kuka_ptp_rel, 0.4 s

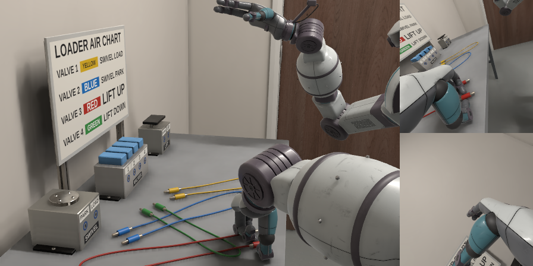R joints 72 57 3 140 30 -59 126, 652 -287 450, 71 70 13, 66 -71 23, 119, tips 21 -14 152, 30 130 154, 6 130 155. L joints 130 86 -96 132 -76 52 163, 527 272 -2, -7 -6 -100, -51 86 -2, 6, tips 24 -40 133, 26 -77 135, 9 -54 93. Torso joints 275. Camera 485 1062 488, 19 -94 -30, -98 -20 0

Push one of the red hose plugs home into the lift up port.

R: PTP_REL {A1 -0.05, A2 0.01, A3 0.06, A4 0.01, A5 0.02, A6 0.02, A7 0.00}
L: GRIP(0.2)
L: SET_thumb({thumb_x 0.1, thumb_y -5.6, thumb_z -0.5})
L: SET_index({index_x 0.7, index_y 6.3, index_z -0.5})
